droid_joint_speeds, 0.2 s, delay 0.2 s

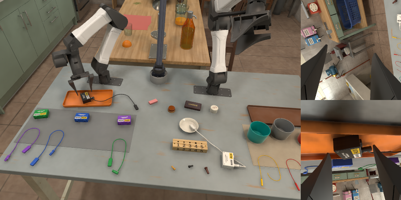R joints -49 -32 149 57 52 -82, 207 -359 33, 51 35 -78, -58 82 -1, 68. L joints -20 -23 73 75 66 52, 308 282 405, 85 -12 -52, -42 45 -79, 72. Camera 975 104 755, -72 -11 -69, -15 99 0

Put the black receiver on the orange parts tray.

[0.00, -0.31, -0.42, 0.45, 0.21, 0.17, 0.02, 0.00, 0.00, 0.00, 0.00, 0.00, 0.00, 0.03]
